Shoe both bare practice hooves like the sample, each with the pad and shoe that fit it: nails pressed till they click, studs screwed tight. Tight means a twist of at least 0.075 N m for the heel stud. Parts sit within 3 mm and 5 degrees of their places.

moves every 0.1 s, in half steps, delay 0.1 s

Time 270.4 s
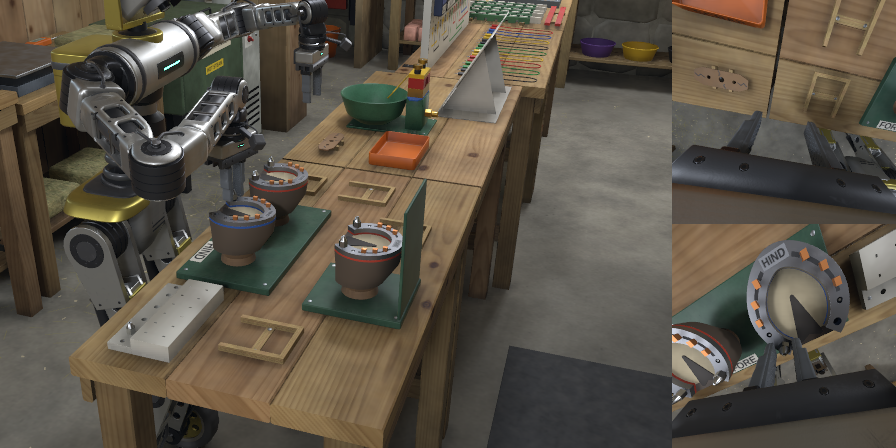C527 R455666615500600500464500407023e434622547 L491651736500600500467500406060e439612784

R500500500500388500500
R500500500500390500500
R500500500500390500500e501486497
R500500500500388500500
R500500500500388500500
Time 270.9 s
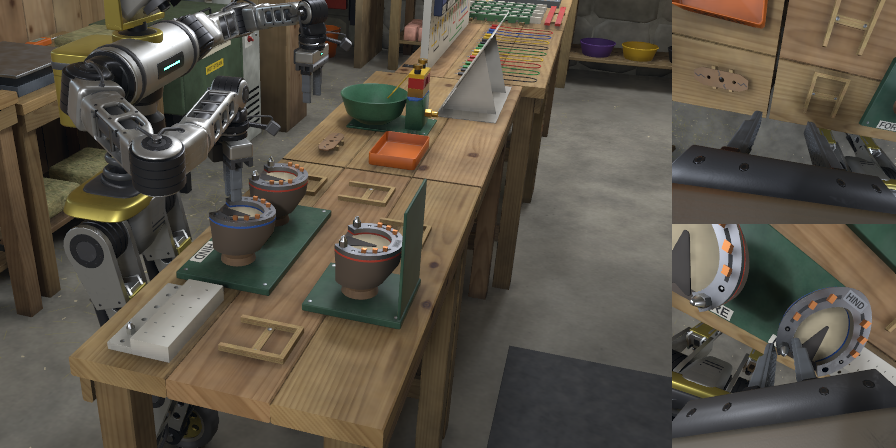C527 R455666615500600500555500417023e434621546 L491651736500600500467500406060e439612784

R500500500500390500500
R500500500502390499500
R500500500502390499500
R500500500500388500500
R500498500500388500500
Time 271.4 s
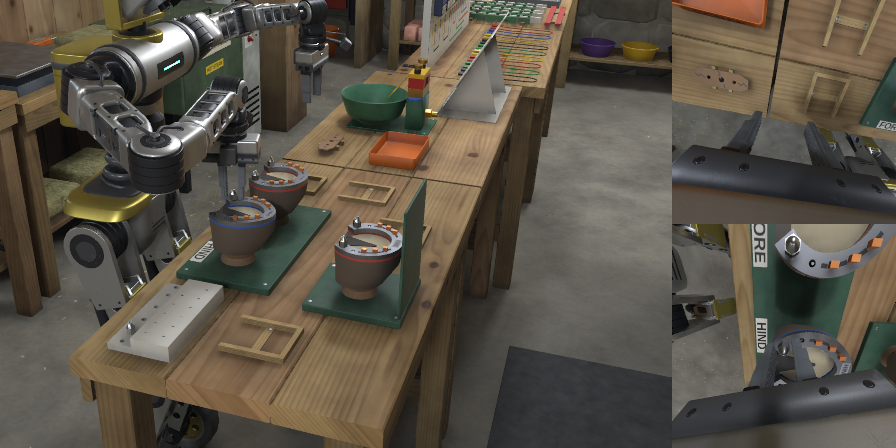C527 R455666615500600500598500519023e434619546 L491651736500600500466500406060e439612784

R500500500500390500500
R500500500500390500500
R500500500500388500500e503486501
R500500500500388500500
R500500500500390500500
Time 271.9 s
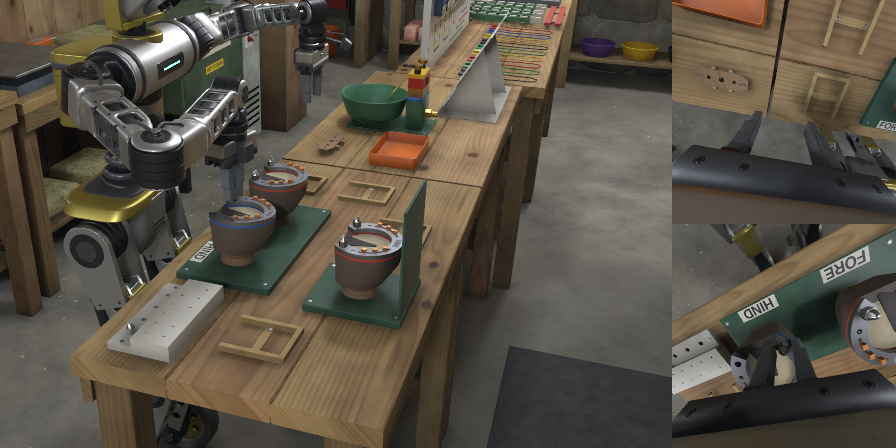C527 R455666615500600500541500591023e434618546 L491651736500600500466500406060e439612784

R500500500500390500500
R500500500500400500500
R500500500500418500500
R500500500500444500500
R500500500500474500500
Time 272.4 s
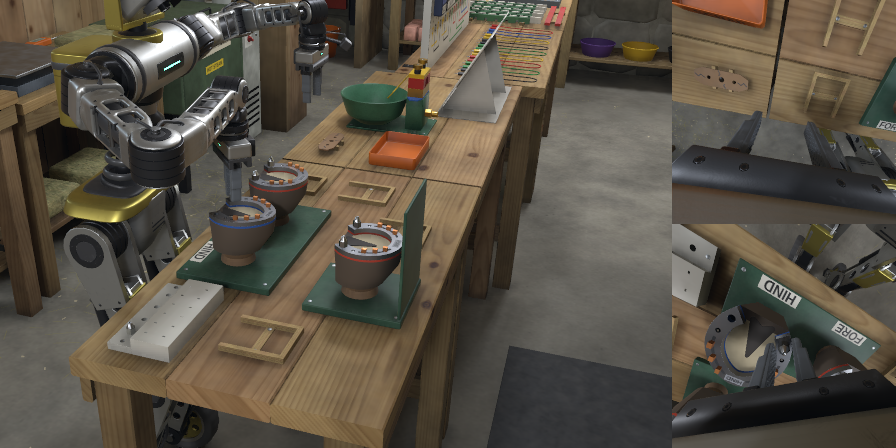C527 R455666615500600500454500589023e434617546 L491651736500600500467500406060e439612784

R500500500500494500477
hold
hold
hold
R499500498500520500500
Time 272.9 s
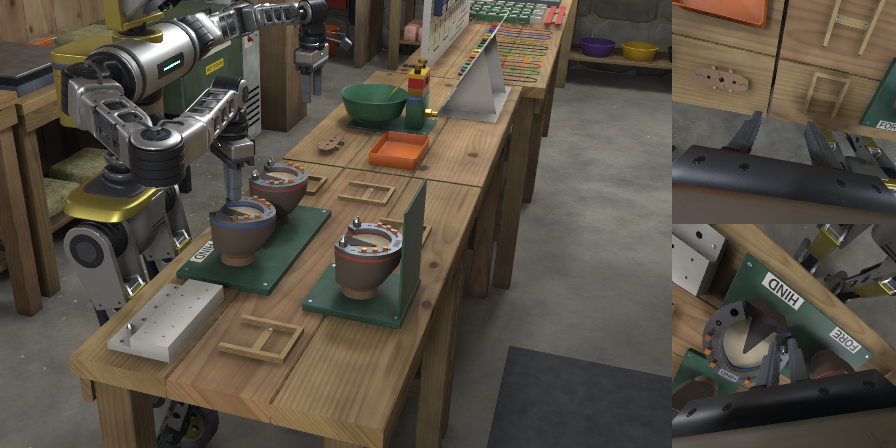C527 R455666615500600500448500586013e434617546 L491651736500600500466500406060e439612784

R500500500500552500500
R500500500500580500500
R500500500500600500500
R500500500500608500500e500498500
R500500500500612500500
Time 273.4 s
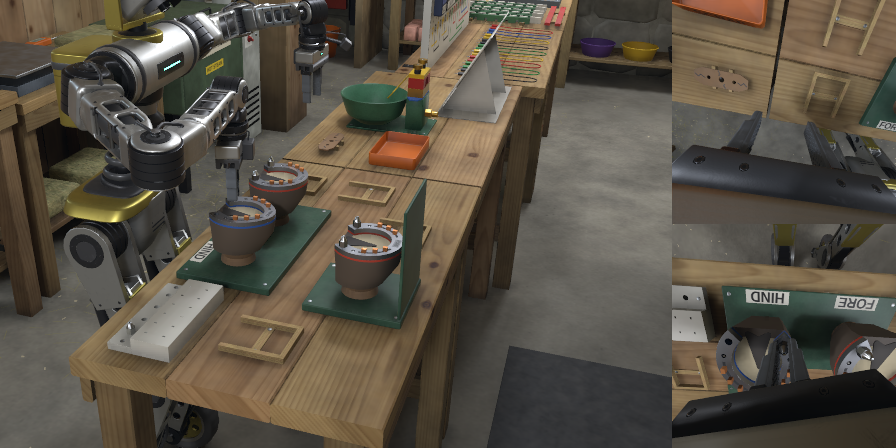C527 R455666615500600500523500597013e434618546 L491651736500600500466500406060e439612784

R500500500500612500500
R500500500500612500500
R500500500500612500500
R500500500500612500500
R500500500500612500500
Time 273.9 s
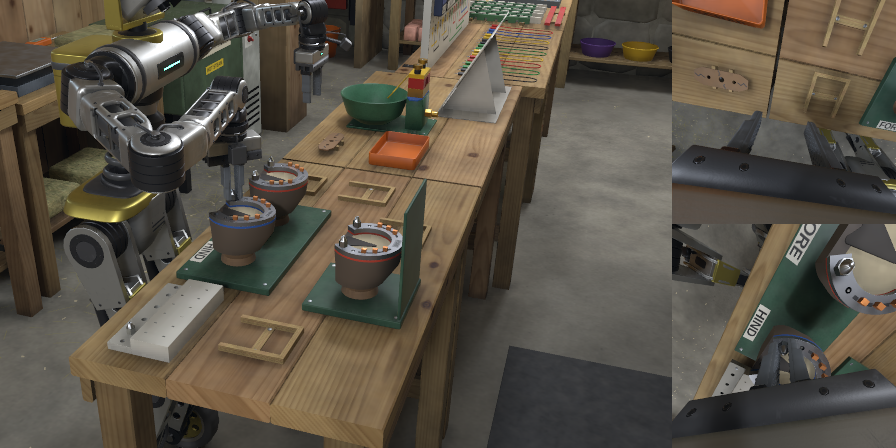C527 R455666614500600500593500536013e434619546 L491651736500600500466500406060e439612784

R501500502500612500500
R501500502500612500500e499502498
R500500500500612500500
R500500500500612500500
R500500500500612500500
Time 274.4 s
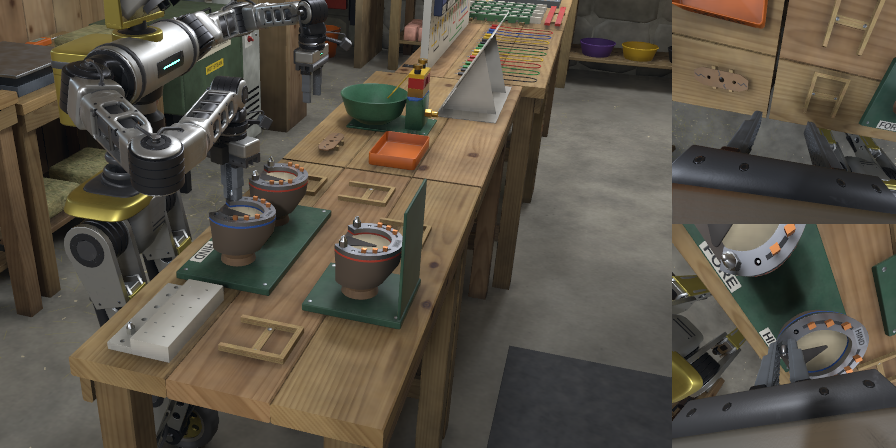C527 R454666615500600500576500436013e434620546 L491651736500600500467500406060e439611784

R502500499500612500500
R502500499500612500500e499502498
R502500499500612500500
R502500499500612500500
R502500499500614500500
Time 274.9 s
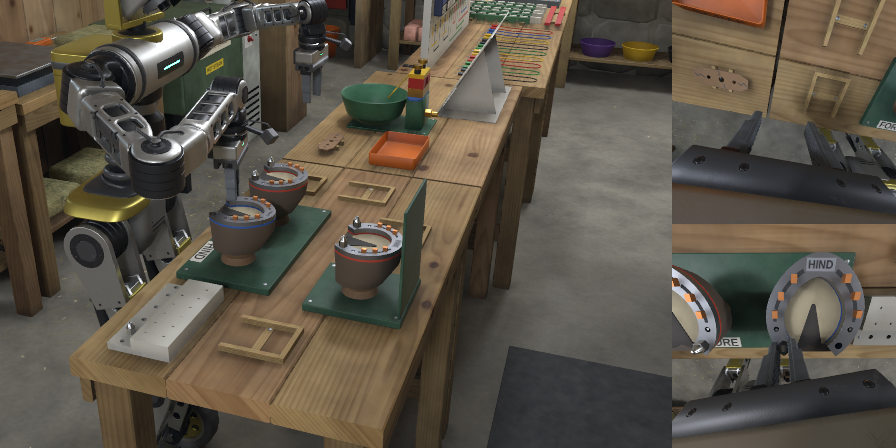C527 R454666615500600500480500402013e434622546 L491651736500600500466500406060e439612784

R502500499500614500500
R502500499500602500500
R502500499500584500500e500498500
R502500499500556500500
R500500500500526500500
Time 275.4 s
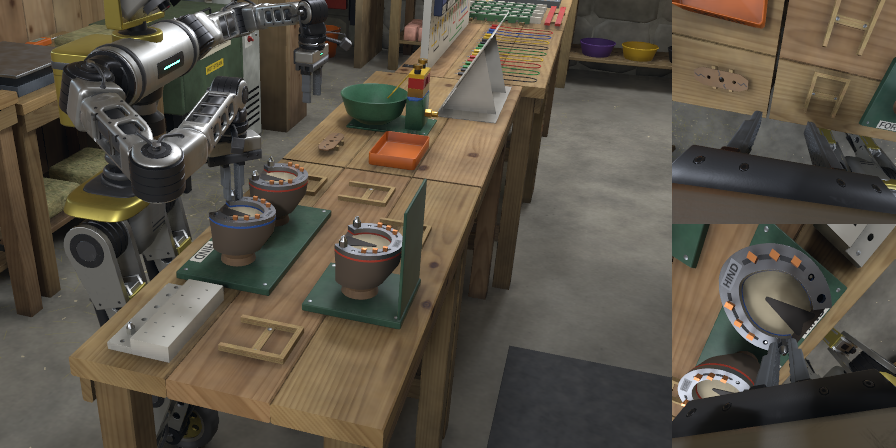C527 R454666615500600500409500458013e433623547 L491651736500600500467500406060e439612784

R500500500
hold
hold
R500500500500502500512
hold
hold
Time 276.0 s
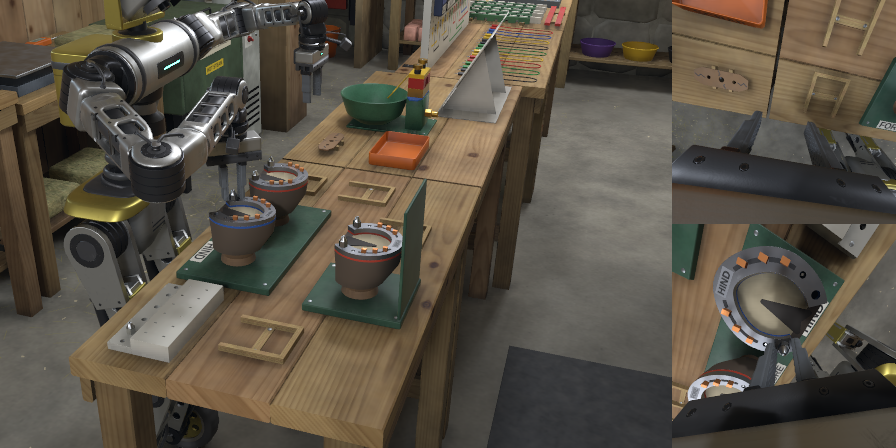C527 R455666615500600500408500462026e433623547 L491651736500600500466500406060e439612784

hold
R500492500
R500478500
R498468496
R498462490500496500500e499460492
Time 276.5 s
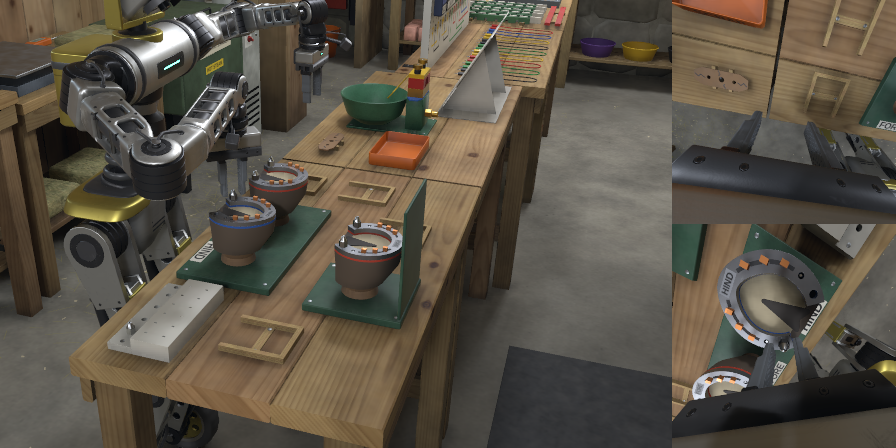C527 R454663614500600500408500462026e434622547 L491651736500600500466500406060e439612784

R491464469500490500500e474454474
R482474438500482500500e432470453
R474488413500474500500
R467500403500470500500
R466506404500470500500
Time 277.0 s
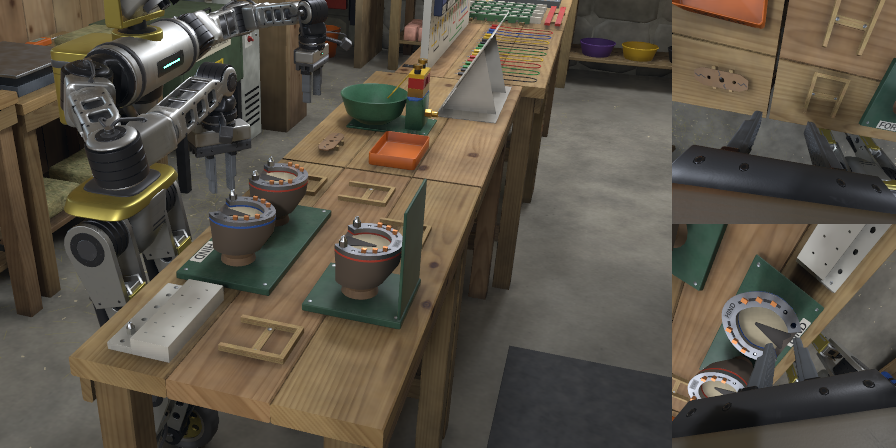C527 R449656596500600500416501445026e413614535 L491651736500600500466500406060e439611784

R464510405498470501500
R461514404498470501500
R457520405500470500500
R456524406500470500500
R456526408498470501500
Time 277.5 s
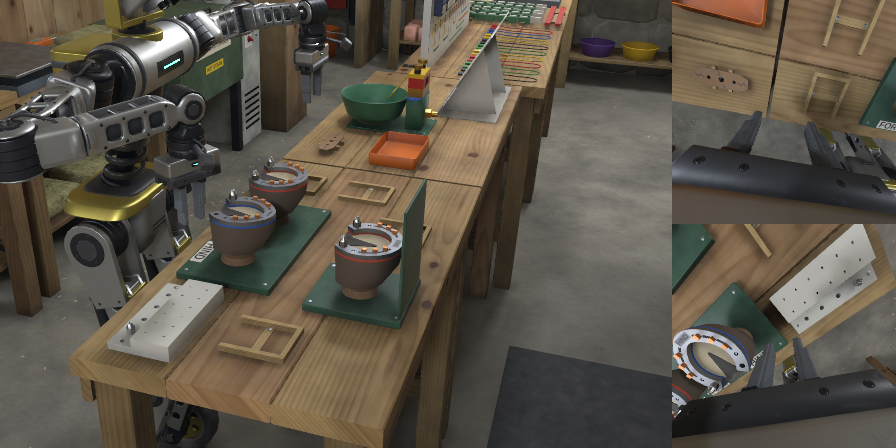C527 R439660572500600501433501426026e383610531 L491651736500600500467500406060e439611784

R455532410498470501500
R454538411500472500500e416474532
R453544416500472500500e430480530
R453550420499472498500
R457556429499476498500
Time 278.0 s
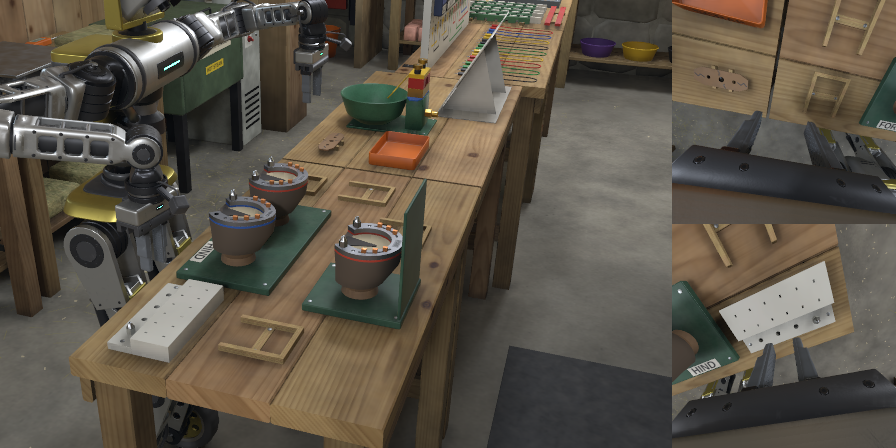C527 R425672546500600501458501409026e355601540 L491650736500600500467500406060e439612784

R462564442498480501500
R474564459498486501500
R484556478500492500500
R493544490500496500500
R498534496
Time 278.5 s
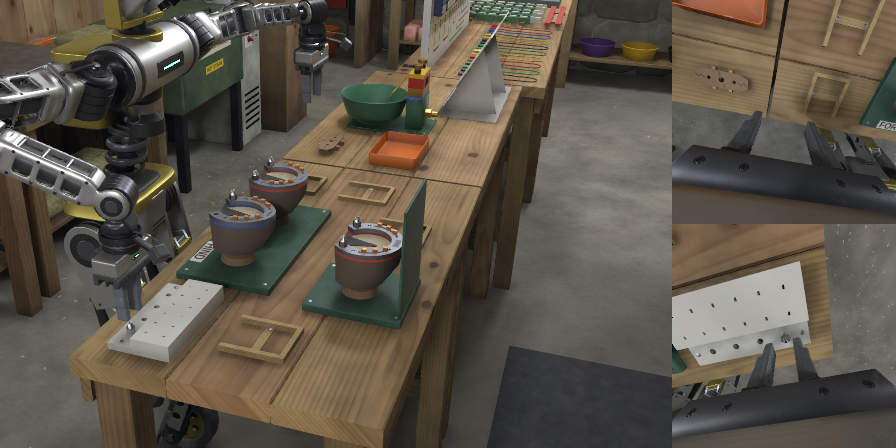C527 R418688536500600500469500405026e355599540 L491651736500600500466500406060e439612784

R500528500
R501524502
R500520500
R500514500
hold
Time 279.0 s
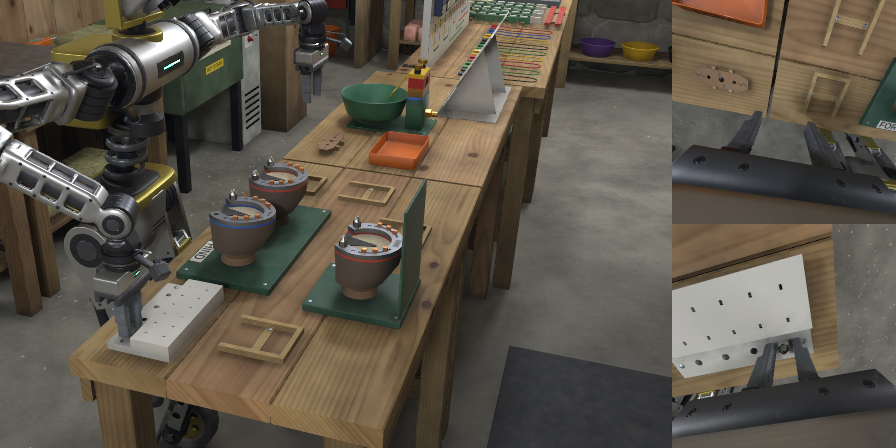C527 R418694536500600500469500405026e357601538 L491651736500600500467500406060e439612784

R500502500
hold
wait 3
R500500500500500500474
hold
hold
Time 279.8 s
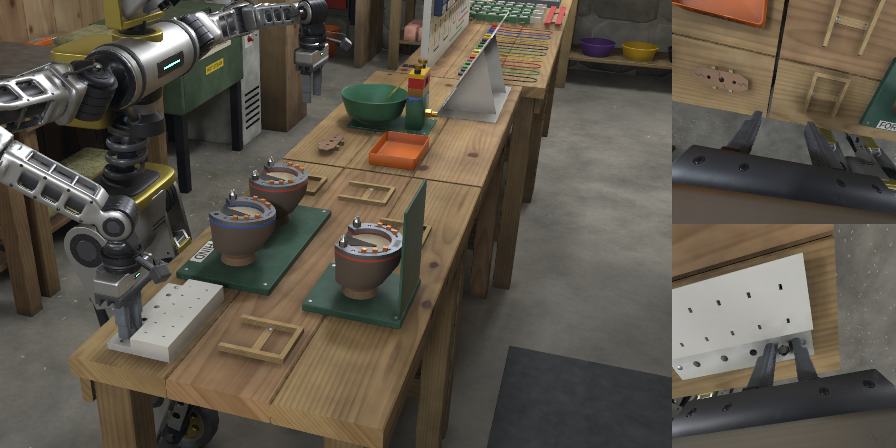C527 R418695536500600500469500405013e358601538 L491651736500600500467500406060e439612784

hold
R500492500
R500478500
R501460502500498500500
R502440506500492500500e476494515
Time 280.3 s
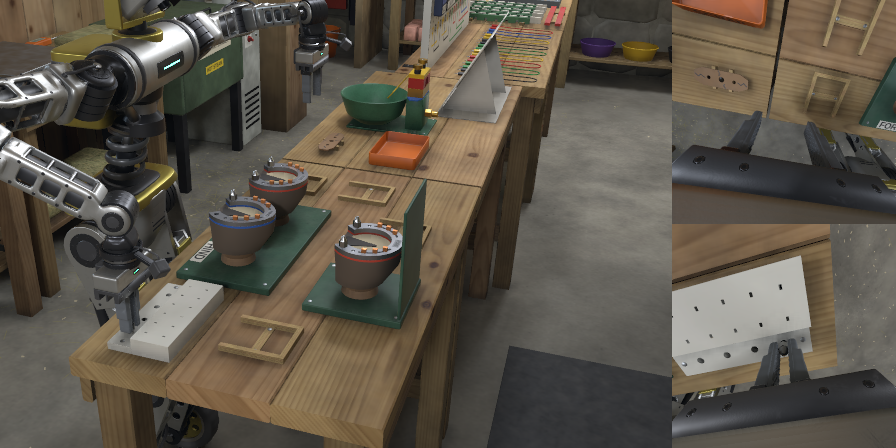C527 R418690536500600500469500405013e356599540 L491651736500600500467500406060e439612784

R509430511500476500500e479498513
R518430523500452500500e490498507
R525436533500434500500e502502499
R528446536500424500500e512508493
R530454539500418500500e517510488
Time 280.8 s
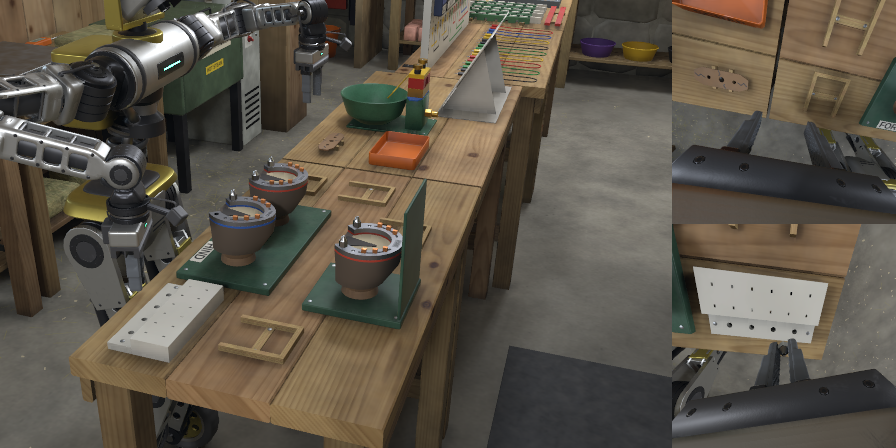C527 R423673542500600500510500400013e353599541 L491651736500600500467500406060e439612784

R529460542501414502500e526510485
R527466543501412502500e530516483
R527468543502412499500
R527470543502412499500
R525472544500410500500
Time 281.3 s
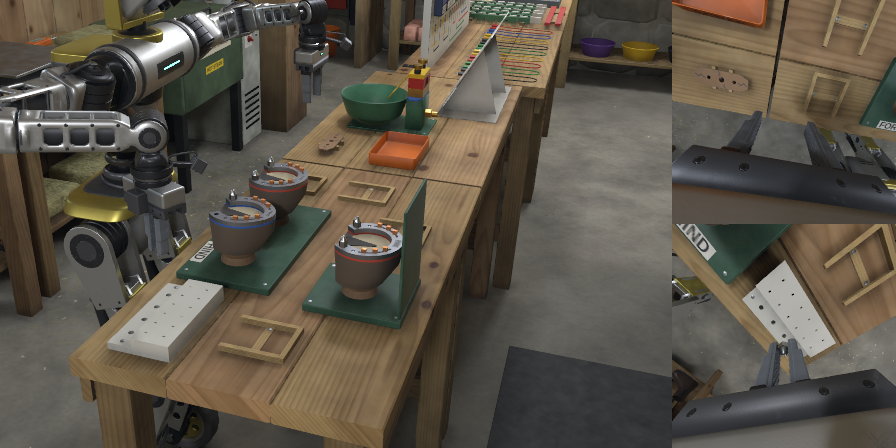C527 R431662555500600500585500448013e361603536 L491651736500600500466500406060e439612784

R525476544500410500500
R526478546500410500500
R526480546500408500500
R524482546500408500500
R522484547502408499500
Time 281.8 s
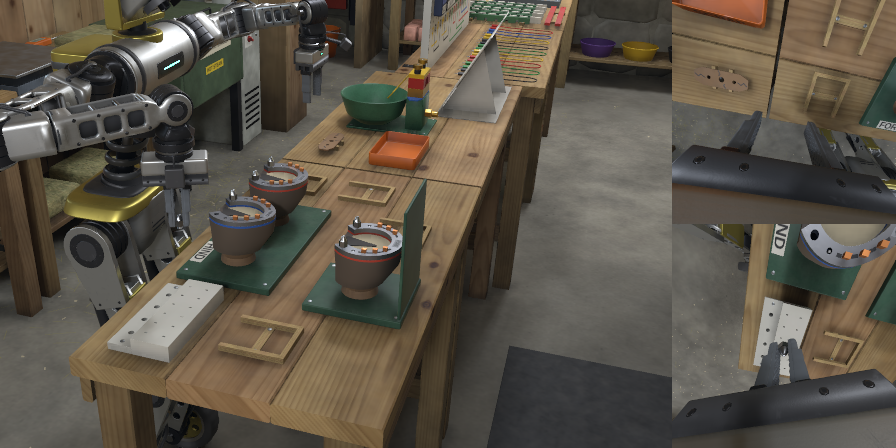C527 R438655567500600499595500533013e376608532 L491651736500600500467500406060e439612784

R520486548502408499500
R520488548500408500500
R520490548500406500500e566510496
R520494548500406500500
R518496549500408500500
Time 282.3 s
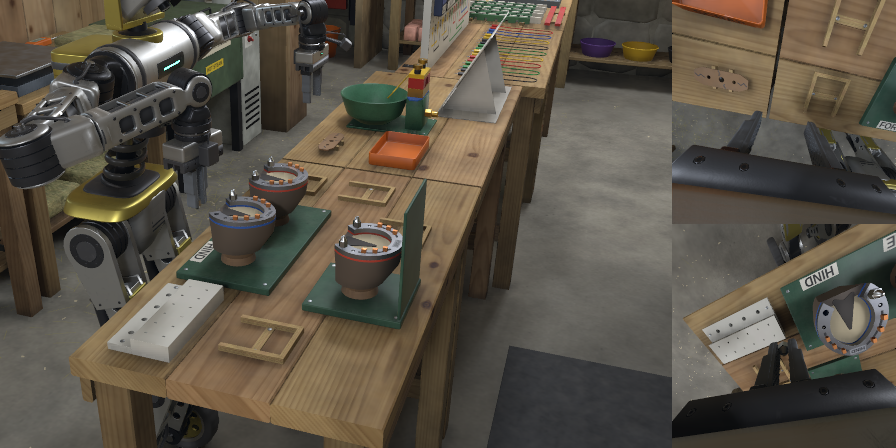C527 R444652581500600500533500594013e394612531 L491651736500600500466500406060e439612784

R517500549500408500500
R516506548500408500500
R512514545500414500500
R510520539500426500500
R509526531500442500500e532512508
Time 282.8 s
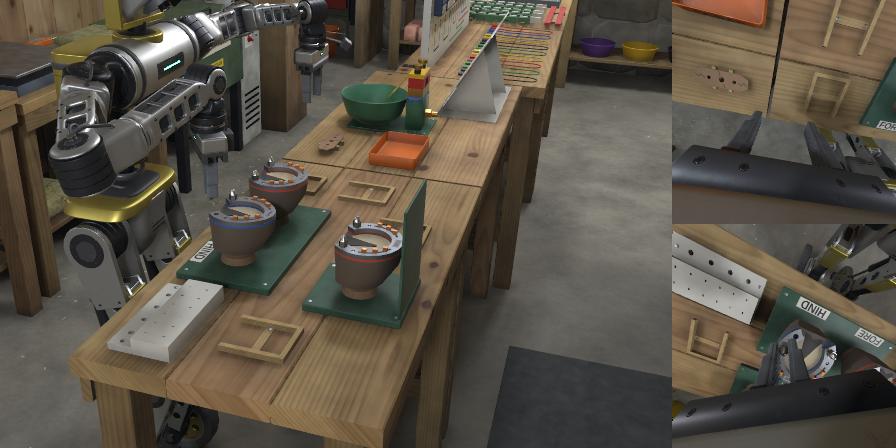C527 R448655593500600500453500588013e411617534 L491651736500600500467500406060e439612784

R505530522502460499500
R503528512502478499500
R501526506500490500500
R501520502500496500500
R500512500
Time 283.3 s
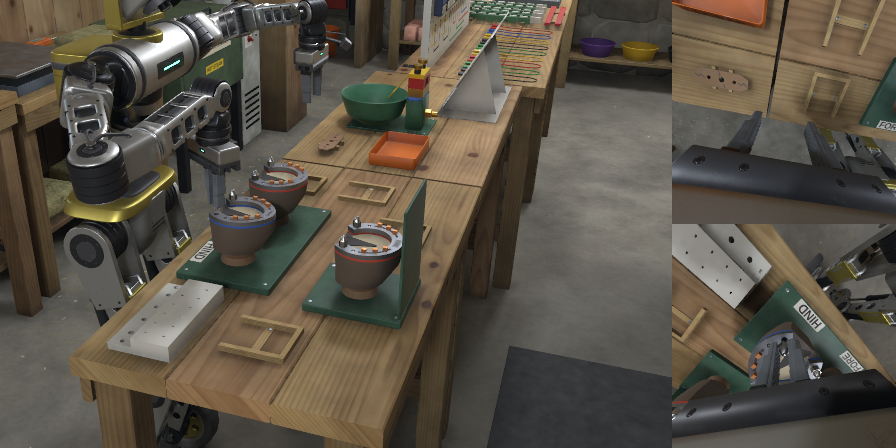C527 R449662597500600500435500576013e413620535 L491651736500600500466500406060e439612784

R500506500
R500502500
hold
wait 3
R500502500500492500500
R500502500500484500500
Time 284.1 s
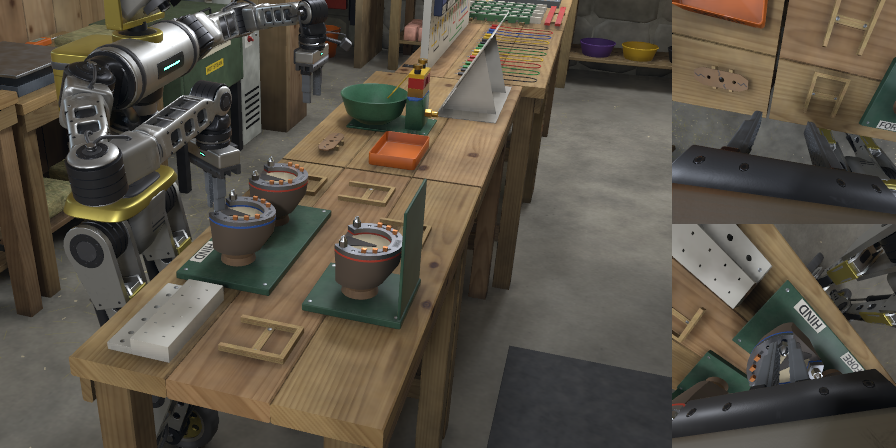C527 R449663597500600500434500575013e413620535 L491651736500600500467500406060e439612784

R500502500500480500500
R500502500500482500500
R500504500500488500500
R500506500
R500508500
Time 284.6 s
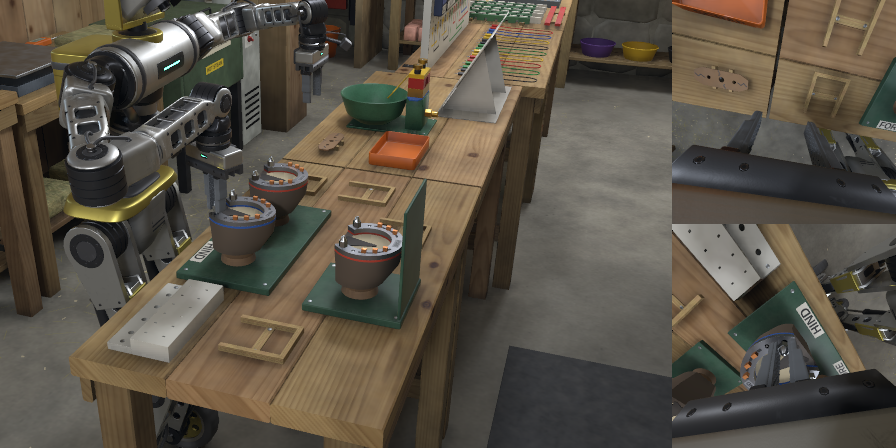C527 R449664597500600500424500565013e412621535 L491651736500600500467500406060e439612784

R500506500498504501500
R500502500500534500500
R500502500500568500500
R500502500500594500500
R500502500500608500500
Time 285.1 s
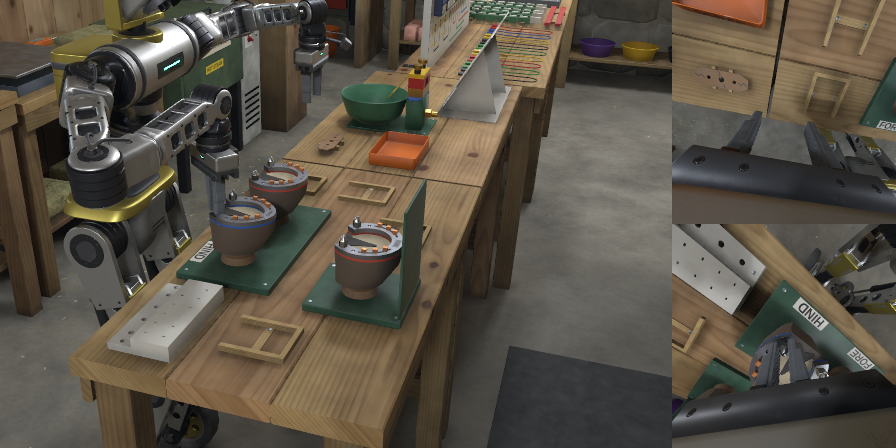C527 R449665597500600500460500592013e412621535 L491651736500600500466500406060e439612784

R500502500500612500500
R500502500500614500500
R500502500500616500500e499498498
R500502500500614500500
R500502500500614500500
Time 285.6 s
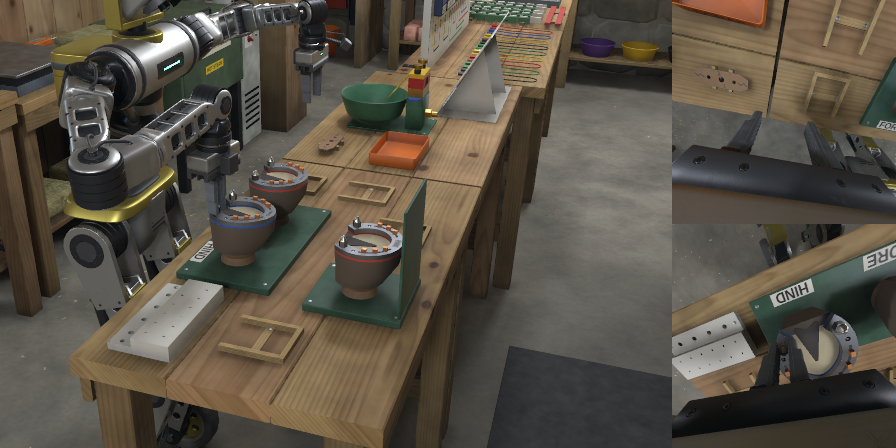C527 R449665597500600500562500578013e413622536 L491651736500600500467500406060e439612784

R500502500500614500500
R500502500500614500500
R500502500500616500500
R500502500500616500500
R500502500500614500500
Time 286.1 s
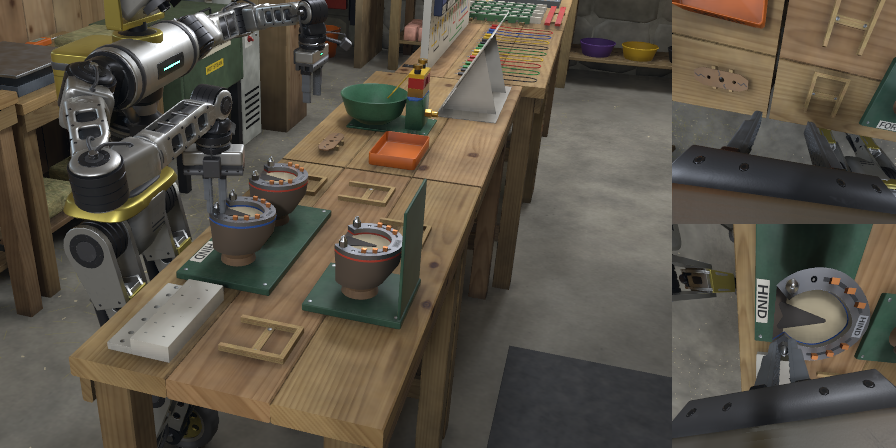C527 R449665597500600500598500481013e413623536 L491651736500600500467500406060e439612784

R500502500500614500500e497498497
R500502500500614500500
R500502500500614500500
R500502500500614500500
R500502500500614500500
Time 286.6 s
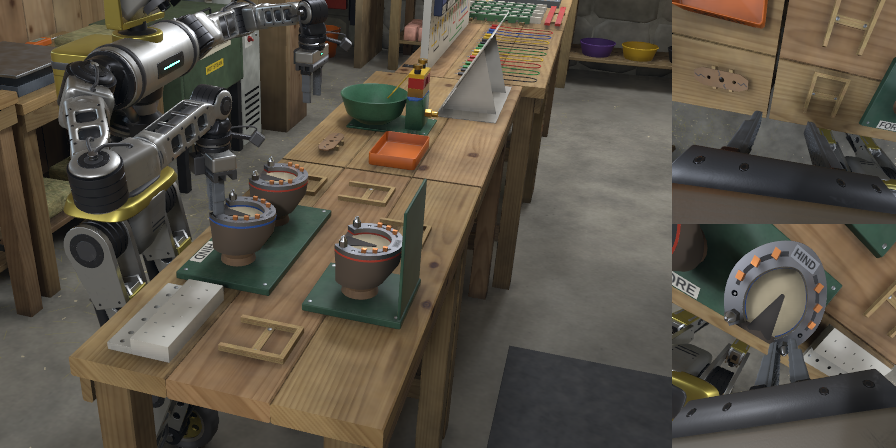C527 R448665597500600500539500408013e412624536 L491651736500600500466500406060e439612784

R500502500500614500500
R500502500500614500500
R500502500500614500500
R500502500500614500500e500500500
R500502500500612500500
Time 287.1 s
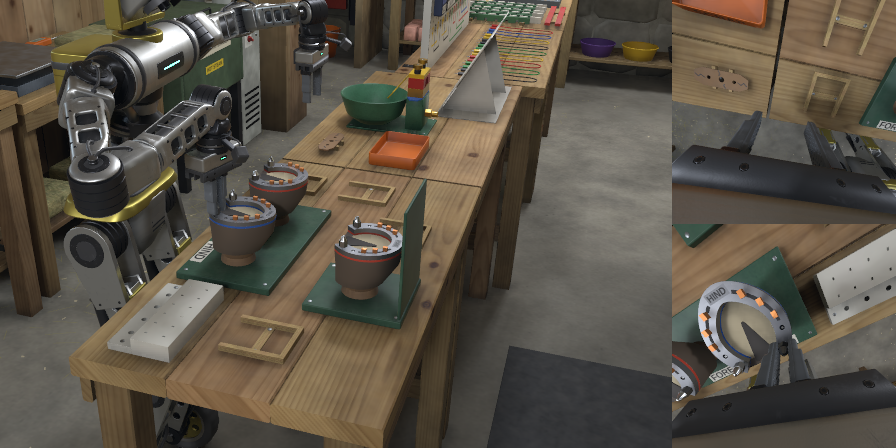C527 R449665597500600500436500423013e412625536 L491651736500600500466500406060e439612784

R500502500500612500500
R500502500500610500500
R500502500500596500500
R500502500500574500500
R500498500500540500500
